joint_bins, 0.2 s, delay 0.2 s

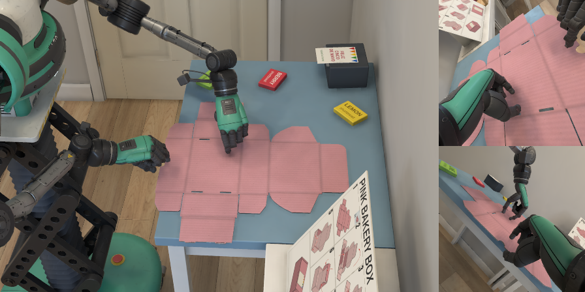R joints 3 45 -69 123 -50 -49 81, 309 -23 870, 46 19 -87, 80 33 50, 17, tips 14 25 124, 15 69 125, 6 44 75, -10 40 66, -21 39 60. L joints 39 27 -51 83 65 -65 -40, 474 56 869, -2 8 -100, -27 96 8, 16, tips 15 -24 124, 15 -66 125, 7 -43 74, -10 -40 66, -21 -39 60. Torso joints 367. Base. Camera 623 -1271 2080, -9 73 -67, 100 8 -5

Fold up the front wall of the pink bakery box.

131 125 131 135 144 118 115 44 128 128 128 128 128 128 128 128 128 128 128 128 128 128 128 128 128 128 128 128 128 128 54 128 128 128 128 127 128 128 128 128 128 128 128 128 128 128 128 128 128 128
